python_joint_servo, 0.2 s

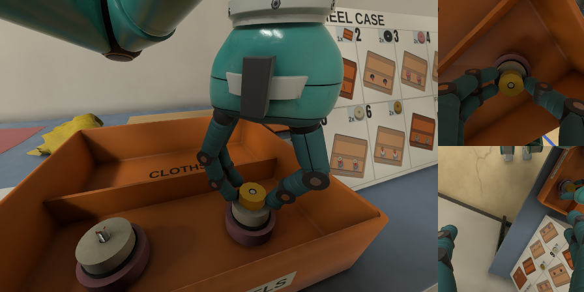R joints 111 52 -49 114 123 -110 7, 293 -83 343, 0 0 -100, 0 100 0, 126, tips 0 -75 146, 12 74 147, -12 74 147. L joints 66 50 -53 138 -102 106 25, 293 131 70, 5 2 -100, 34 -94 -1, 30, tips 0 24 146, 12 -23 146, -12 -23 147. Torso joints 481. Base. Head 45 30. Camera 172 64 201, 61 61 -50, 71 -71 0
right.servo_j([1.931, 0.904, -0.849, 1.998, 2.149, -1.918, 0.129])
right.gripper.move(0.126)
right.move_thumb(0.000, -0.075, 0.146)
right.move_index(0.012, 0.074, 0.147)
right.move_middle(-0.012, 0.074, 0.147)
left.servo_j([1.144, 0.870, -0.932, 2.405, -1.779, 1.847, 0.436])
left.gripper.move(0.030)
left.move_thumb(0.000, 0.024, 0.146)
left.move_index(0.012, -0.023, 0.146)
left.move_middle(-0.012, -0.023, 0.147)
torso.move(0.481)
base.move(0.000, 0.000, 0.000)
head.move(0.786, 0.523)

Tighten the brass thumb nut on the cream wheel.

left.servo_j([1.143, 0.872, -0.931, 2.405, -1.778, 1.846, 0.433])
left.gripper.move(0.028)
left.move_thumb(0.000, 0.021, 0.146)
left.move_index(0.012, -0.020, 0.146)
left.move_middle(-0.012, -0.020, 0.147)
